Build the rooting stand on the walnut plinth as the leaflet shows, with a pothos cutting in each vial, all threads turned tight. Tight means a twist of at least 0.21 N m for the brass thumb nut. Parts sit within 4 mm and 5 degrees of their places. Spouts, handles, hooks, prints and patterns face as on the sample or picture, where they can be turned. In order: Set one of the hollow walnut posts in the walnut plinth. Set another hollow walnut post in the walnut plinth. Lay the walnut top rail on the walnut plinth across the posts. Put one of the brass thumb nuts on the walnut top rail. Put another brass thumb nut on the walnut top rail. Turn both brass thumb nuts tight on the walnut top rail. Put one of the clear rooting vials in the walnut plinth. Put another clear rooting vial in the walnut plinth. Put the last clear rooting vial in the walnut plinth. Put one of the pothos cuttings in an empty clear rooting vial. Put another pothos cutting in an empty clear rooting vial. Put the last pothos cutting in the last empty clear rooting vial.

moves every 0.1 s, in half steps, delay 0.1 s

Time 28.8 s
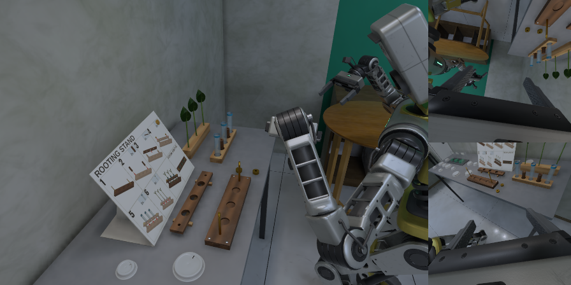C532 R612621525425555464458501591110e702643555 L549605425525557578406495534110e561633351

hold
R500494500 L500494500
R500480500e500482500 L500482500e500480500
R500468500e502466498 L500468500e500468502
R500464500e502462498 L500464500e500466502
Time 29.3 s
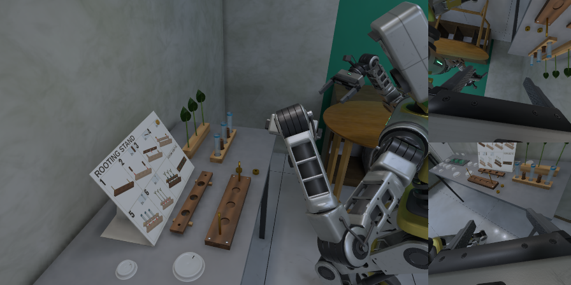C532 R612618525425555464458501591110e701642555 L549602425525557578406496534110e561631351

R500474500e500474500 L500474500e500476500
hold
hold
hold
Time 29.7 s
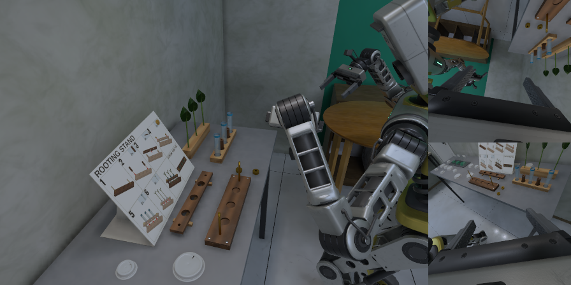C532 R612614525425555464458501591110e701636555 L549598425525557578406495534110e561626351

B500500504
B500500512
B500500524
L500500498 B500500536
